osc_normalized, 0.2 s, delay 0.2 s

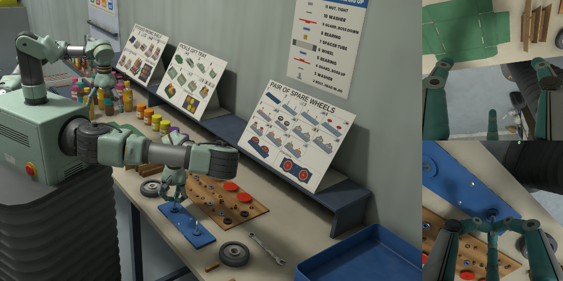R 317 -296 49, 0 0 -100, 21 98 -1, 3, tips 0 -9 131, 8 5 132, -8 5 132. L 479 192 250, 0 0 -100, 0 -100 0, 142, tips 0 82 147, 71 -41 147, -71 -41 147. Base. Camera -640 -1026 923, 76 46 -46, 54 -84 4

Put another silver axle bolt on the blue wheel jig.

[-0.002, -0.001, -0.016, 0.000, 0.000, 0.000, 1.00, 0.000, 0.000, 0.000, 0.000, 0.000, 0.000, 0.000, 0.000, 0.000, 0.000, 0.000, 0.000, 0.000, 0.000, 0.000, -1.00, 0.000, 0.000, 0.000, 0.000, 0.000, 0.000, 0.000, 0.000, 0.000, 0.000, 0.000, 0.000]
